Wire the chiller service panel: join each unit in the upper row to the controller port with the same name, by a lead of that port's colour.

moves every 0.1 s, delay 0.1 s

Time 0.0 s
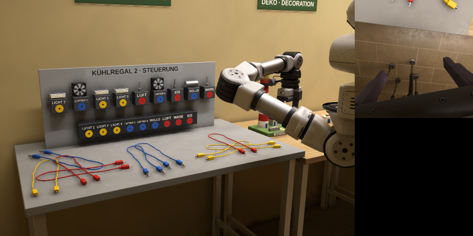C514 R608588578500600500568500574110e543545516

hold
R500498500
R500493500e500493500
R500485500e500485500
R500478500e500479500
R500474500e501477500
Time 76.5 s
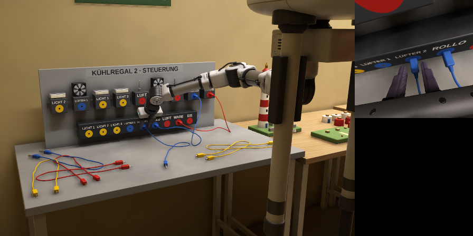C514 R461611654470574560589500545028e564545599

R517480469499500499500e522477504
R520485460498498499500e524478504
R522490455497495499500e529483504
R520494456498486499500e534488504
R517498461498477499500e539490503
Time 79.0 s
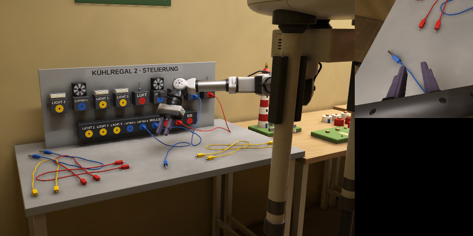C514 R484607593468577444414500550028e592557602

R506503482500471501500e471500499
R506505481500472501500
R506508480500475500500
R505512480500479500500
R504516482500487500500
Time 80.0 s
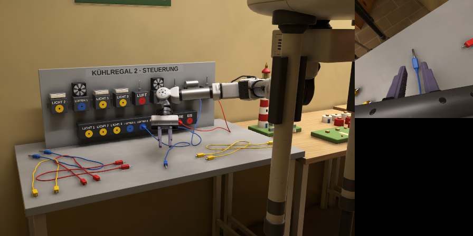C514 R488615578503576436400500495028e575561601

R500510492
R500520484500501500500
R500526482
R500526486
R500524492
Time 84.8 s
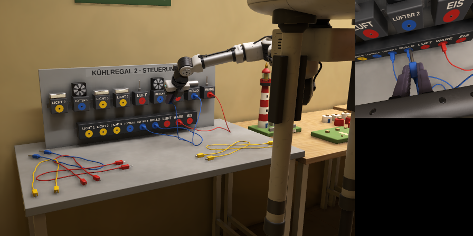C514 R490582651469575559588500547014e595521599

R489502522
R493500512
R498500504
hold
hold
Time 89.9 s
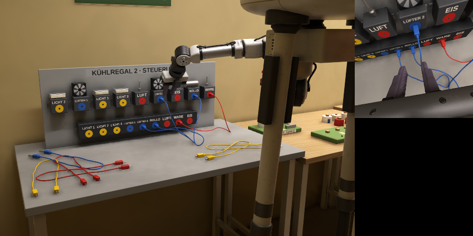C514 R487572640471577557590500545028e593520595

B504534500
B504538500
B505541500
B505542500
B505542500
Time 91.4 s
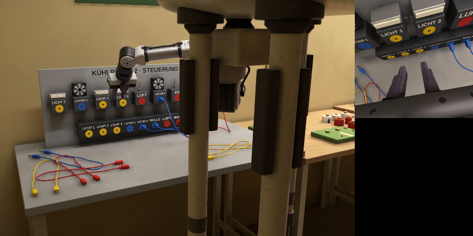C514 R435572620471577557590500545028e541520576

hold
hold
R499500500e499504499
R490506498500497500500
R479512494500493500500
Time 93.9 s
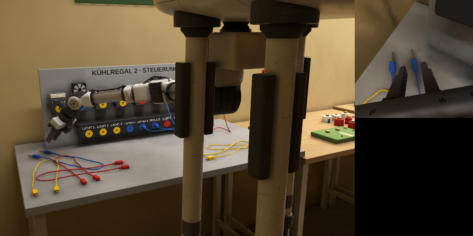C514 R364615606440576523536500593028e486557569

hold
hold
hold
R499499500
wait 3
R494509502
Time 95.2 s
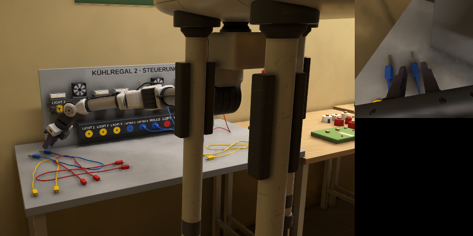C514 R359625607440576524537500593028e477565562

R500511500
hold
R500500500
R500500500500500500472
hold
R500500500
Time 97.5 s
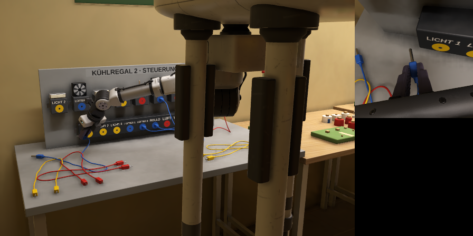C514 R402614616451576542565500576014e521548580

R554496511500512500500
R554496511500511500500
R554496511499511500500e541491497
R553496512499512500500e539488495
R553496512500512499500
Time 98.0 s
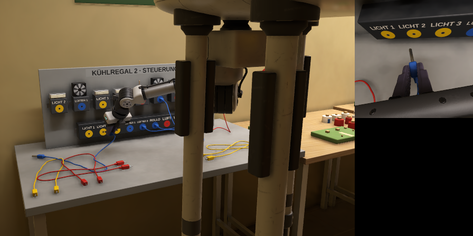C514 R431612622460576551579501561014e543545579

R552496513500511499500
R544499518500510500500e528497493
R532502524500509500500e517497495
R513506528
R498510530500503499500
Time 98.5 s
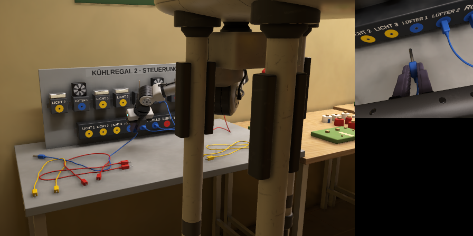C514 R453611632470576557589500545014e555544576

R490509526
R490507520
R494504511
hold
hold
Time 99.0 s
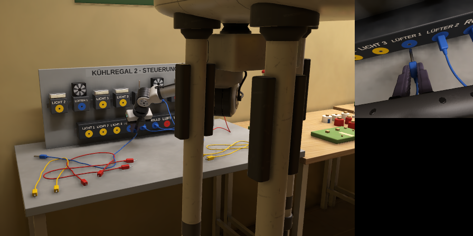C514 R450615642472577558590500544014e549548578

hold
R498500505e496498501
R496501510e491497502
R494501512
R494501512
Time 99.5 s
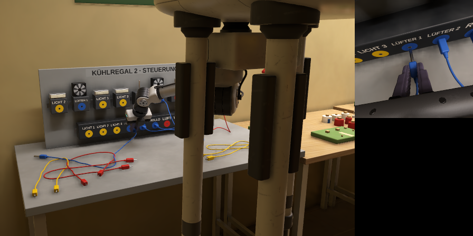C514 R449615645472577558590500544014e546547579

R494500512501500500500
R495500511
R494500512501500501500
R494501513502500501500
R493502516504500502500
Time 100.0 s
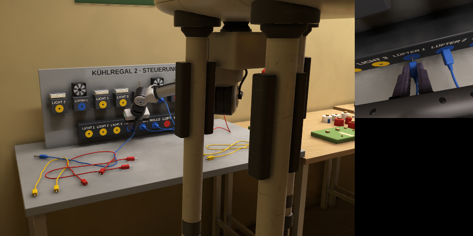C514 R446615649472577558590500544014e543548579

R493503516504500502500
hold
hold
R499501505501500500500
R501499500499500500500e502495500
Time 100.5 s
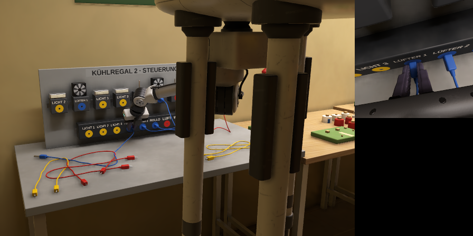C514 R445615651471576559590500544014e541550579

R502499499
R501499499500500500500
hold
hold
R501499500500500500514
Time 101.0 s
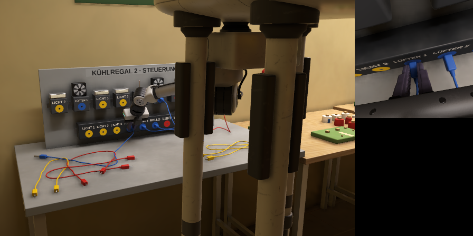C514 R445615651471576558590500544014e542548579

hold
hold
hold
hold
hold
R502495495
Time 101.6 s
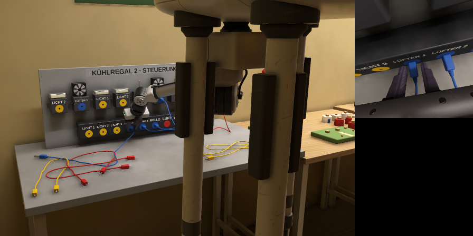C514 R446615651471576558590500544028e542548579

R506485488
R510475482
R512470477e520478495
R513466472e521472493
R516463468e526471490
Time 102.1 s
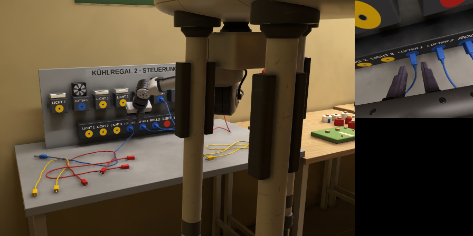C514 R450604643471576558590500544028e549542578

R513463464499498500500e524473489
R504467461499496500500e518476490
R486478462499493499500e502483496
R465494469500489500500e485495504
R451507475500486500500
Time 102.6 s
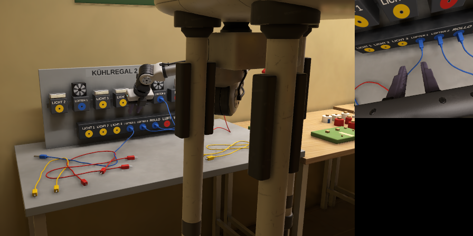C514 R450589623467577555586500551028e558529573

R448512479500486500500
R448512479499486500500e463512510
R448512479500486500500e462510508
R448513479500486500500e462510506
R448513479500486501500e462512504
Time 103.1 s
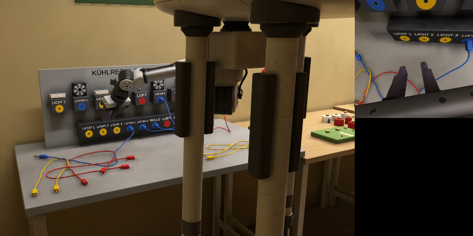C514 R422595612454577545570500571028e540534578

R448512480500485501500e462512502
R449512480500485500500e461512500
R449512479500486500500e459512498
R448512479500486500500e458514496
R448513480500486501500e458517494
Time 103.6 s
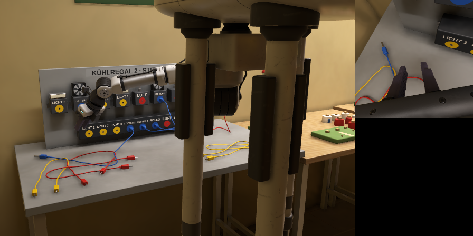C514 R395601601444577531549500587028e519541579

R449514481500487501500e456518491
R452516483500488501500e458518489
R457517486500490500500e461517487
R467519492500493500500e468518487
R478519499e478517490
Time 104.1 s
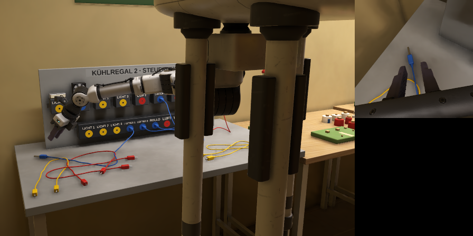C514 R368611592439577518528500596028e493552572

R488514503e488510493
R496509502
hold
hold
hold
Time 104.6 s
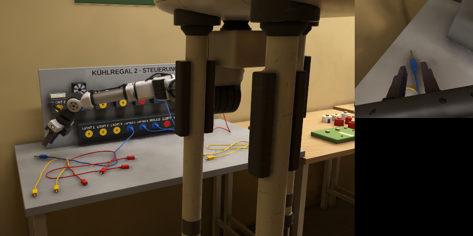C514 R365615593438577518528500596028e489554570

R494509500
R487518500
R486524500
R489524501
R494522500
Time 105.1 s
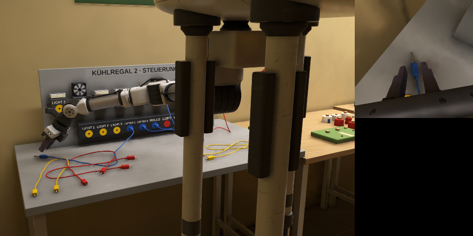C514 R360622593438577518528500596028e485559567

R498518500
R500510500
R501504500e499498501
hold
R500499500500500500472
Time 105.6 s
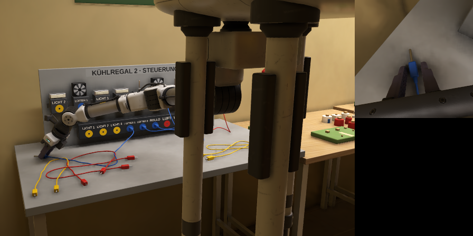C514 R360629593438577518528500596028e482563565

hold
hold
hold
hold
hold
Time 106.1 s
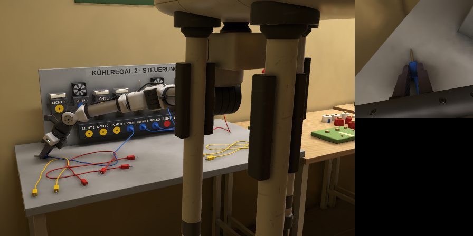C514 R359628593438577518528500596014e482563565

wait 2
R500488500
R502475501500501500500
R508463503500505500500
R515459503500509500500e517470512
R524458505501514501500e523465515
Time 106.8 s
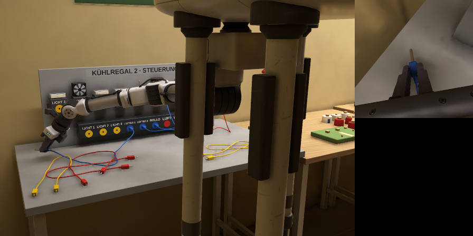C514 R362617593439577521533500595014e487554569

R532460507501517501500e528466514
R539464508500520501500e528468512
R541465509500521501500
R544469509501521500500
R545470510501521500500
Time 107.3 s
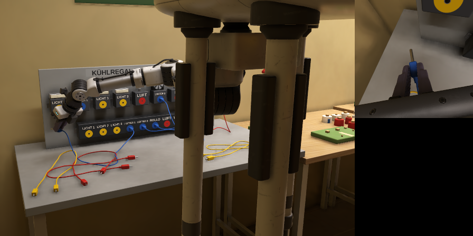C514 R378599597446575539559500581014e499540574

R546473511501522500500e524475503
R544474512501522500500e521475501
R538477516501519500500e516481500
R528481521500516500500e511487499
R511490528500511500500e501496499
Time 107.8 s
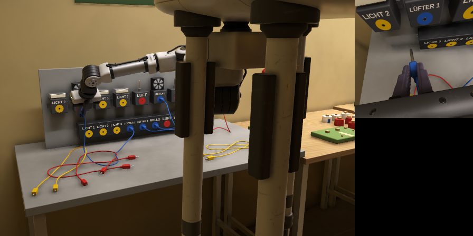C514 R402583604465573558586500552014e513527576

R496497530e491503499
R490501527500502500500e488506499
R490502520
R494501511
hold
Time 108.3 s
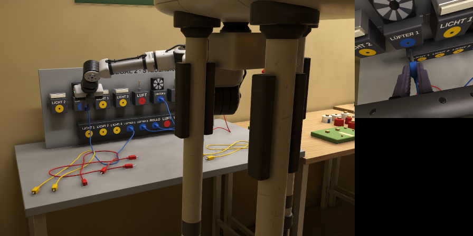C514 R401582616469573561590501544014e509529576

hold
hold
R497500504501500500500
R493501508502500501500
R492501511
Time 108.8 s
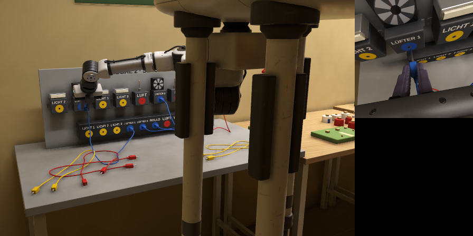C514 R399582619469572562590500544014e507530575

R494500511
R495500511
R495500511
R494500513
R494501513502500501500e493500498
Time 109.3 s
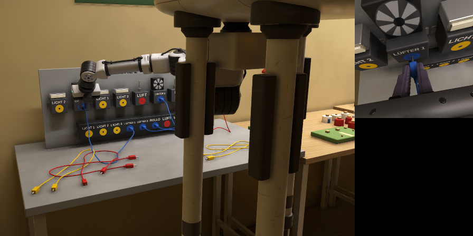C514 R396582624469572562590501545014e504533575

R493502515504500502500
R494502514504500502500
R494502513
R495502511
R498501506501500501500
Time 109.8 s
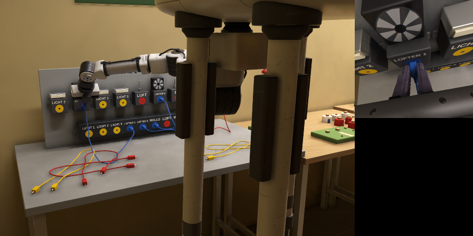C514 R395582625469571563590500544014e502533574

R501499501500500500500
R501499500500500500500
R501499500
hold
hold
R501499500500500500514
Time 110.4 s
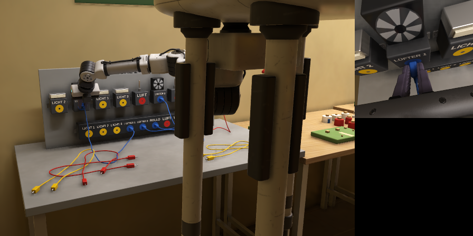C514 R395582625469572562589500545014e503532575

hold
hold
hold
hold
hold
R502496496
